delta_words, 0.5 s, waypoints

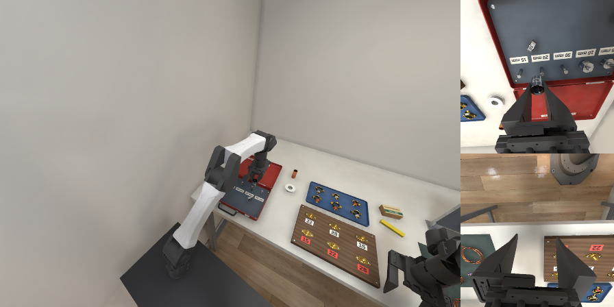R 507 637 89, 2 100 0, -79 1 61, 75. L 124 627 535, 6 99 9, -86 0 51, 24. Camera 713, 0 64 77, 100 0 0

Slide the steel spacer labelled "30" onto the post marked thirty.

L left 54 down 4 away 33 tipaway 1 close 3
